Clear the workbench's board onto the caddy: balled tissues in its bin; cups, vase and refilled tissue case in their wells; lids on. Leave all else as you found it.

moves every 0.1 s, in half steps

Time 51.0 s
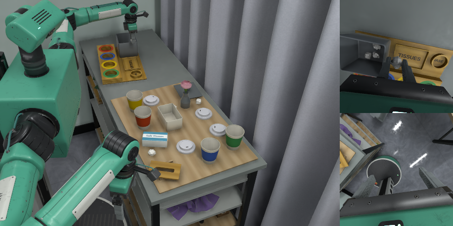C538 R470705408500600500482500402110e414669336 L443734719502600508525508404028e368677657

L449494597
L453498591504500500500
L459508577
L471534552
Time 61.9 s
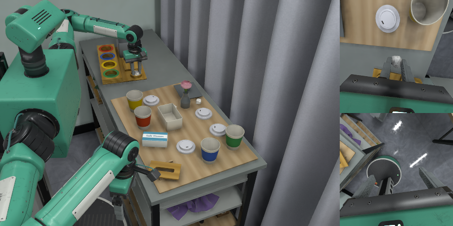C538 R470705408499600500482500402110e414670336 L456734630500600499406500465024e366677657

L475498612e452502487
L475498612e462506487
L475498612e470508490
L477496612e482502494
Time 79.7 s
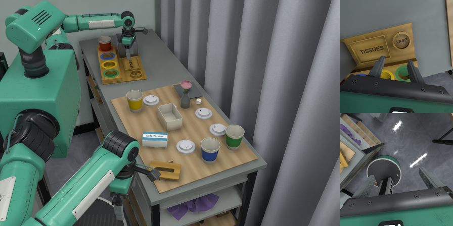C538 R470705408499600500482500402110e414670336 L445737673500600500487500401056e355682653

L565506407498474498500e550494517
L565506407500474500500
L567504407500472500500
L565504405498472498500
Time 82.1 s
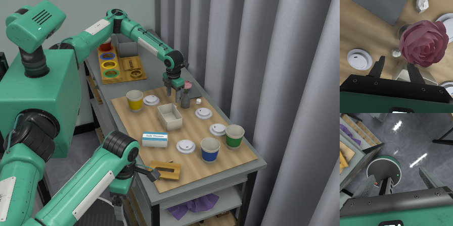C538 R470705407499600500482500402110e414670336 L504748594500600500562500422056e433674650

L500574502
L496576504
L502552504
L498520500
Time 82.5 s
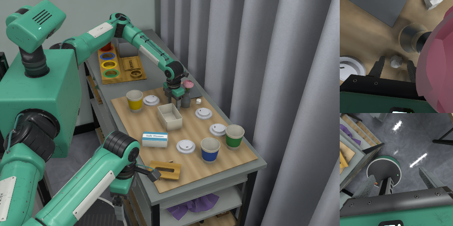C538 R471705408499600500482500402110e414669336 L504763594500600500563500422056e435679649

hold
hold
L498496500500500500464
hold
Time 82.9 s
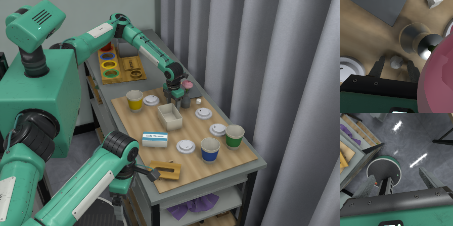C538 R470705407500600500482500402110e414670336 L504764594500600500563500422048e435679649

hold
hold
L498494500
L498476500
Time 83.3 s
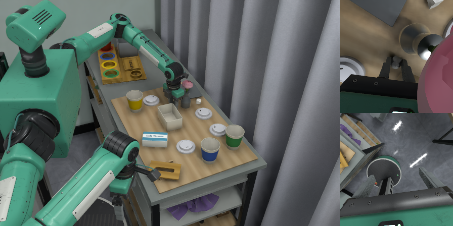C538 R470705408499600500482500402110e414670336 L504764594500600500563500422026e435679649

L498454500
L498426502500500500493e492474506
L498408506500500500504e486468506
L490420518e480474508
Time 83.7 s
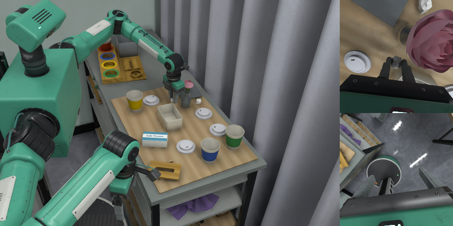C538 R470705408499600500482500402110e414669336 L504750595500600500563500422026e432674650

L480446536
L467468564
L455484587
L449492599
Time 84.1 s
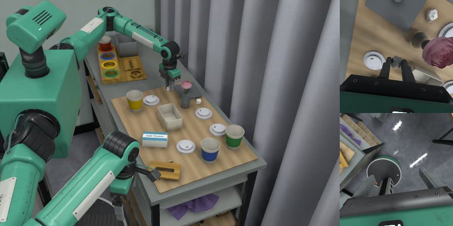C538 R471705407499600500482500402110e414670336 L499742604500600500563500422026e419673655

L449492601
L449490599
L449492599
L449492599
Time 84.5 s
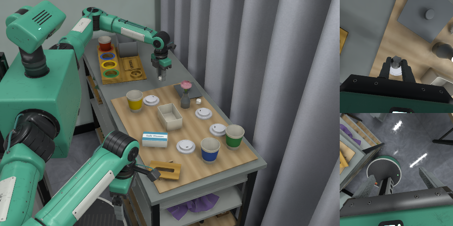C538 R470705408499600500482500402110e414670336 L487740628500600500563500422026e400675659

L449490599
L449490599
L449490599
L449492599502500502500
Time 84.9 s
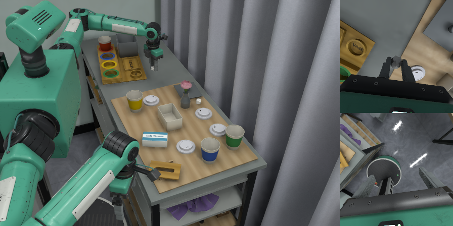C538 R470705408500600500482500402110e414670336 L478739646500600500563499422026e384677660

L449492599
Re502500498 L449490599e454512495
L449490599e458514493
L449490597
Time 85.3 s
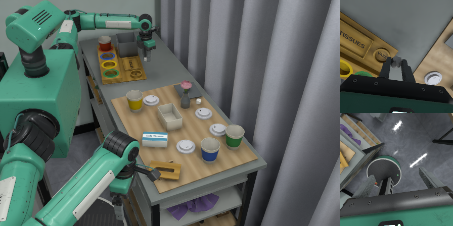C538 R470705408499600500482500402110e414670336 L466737670500600500563500422026e374679658

L449492597
L449492599
L449490599
L449490599e494508498
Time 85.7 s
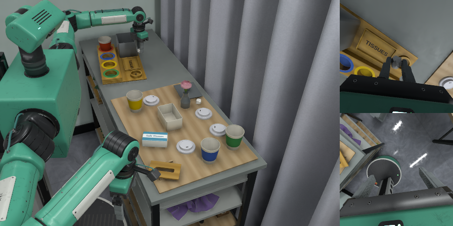C538 R470705408499600500482500402110e414670336 L456736689500600500563500422026e369679657

L449490597
L449490597
L449490597
L451490597
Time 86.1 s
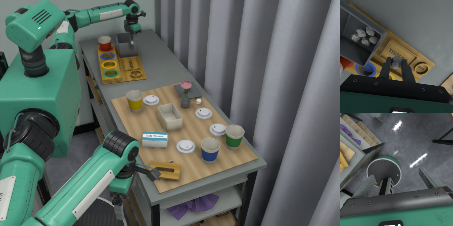C538 R470705408500600500482500402110e414670336 L444734712500600499563499422026e369680657

L451492597
L451498593
L457504585
L469524560
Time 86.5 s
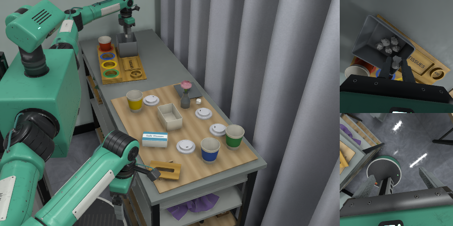C538 R470705408500600500482500402110e414670336 L435734730500600499563499422026e377678659

L482548534
L492572514
L498582504
L500570498
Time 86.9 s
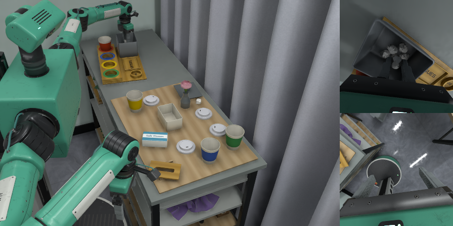C538 R470705408500600500482500402110e414670336 L432749737500600500563500422026e383677659

L498548498
L498522498
hold
hold
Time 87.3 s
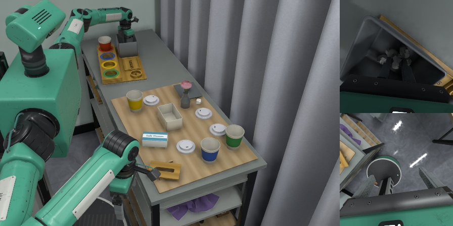C538 R470705408500600500482500402110e414670336 L432756737500600500563500422026e385678660

hold
hold
L498496498500500502510
L498492498
L500472498
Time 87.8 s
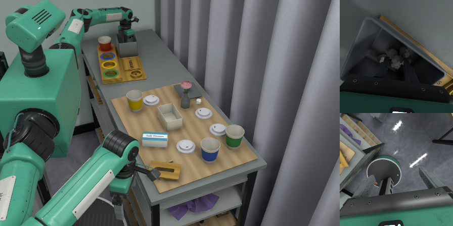C538 R470705408499600500482500402110e414670336 L432755737499600500563500422036e386678660

L500450498
L500424496
L500410490
L508424474e468506496
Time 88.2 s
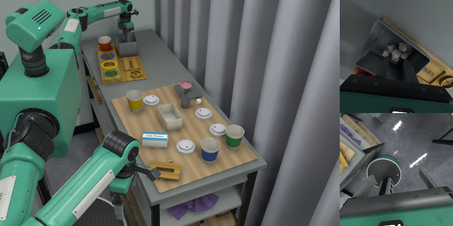C538 R470705408499600500482500402110e414670336 L432741737499600500563500422036e381677659

L519452456e466512494
L533476428
L543490407500500498540
L545496397500500498540
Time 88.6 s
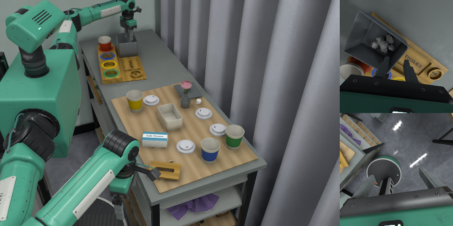C538 R471705408499600500482500402110e414670336 L439735723499600501563501422042e372679658

L547496395498500498540
L549498393498500500537e484504496
L549498393e492504498
L549498393e500502500
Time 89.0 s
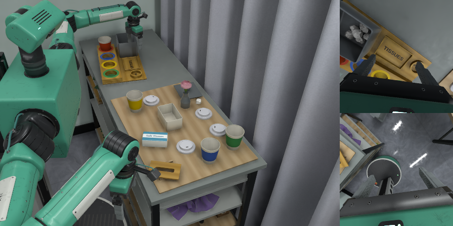C538 R470705408499600500482500402110e414670336 L448734704500600501563501422101e367680657

L549498393e504502500
L549498393
L549498393
L549498393
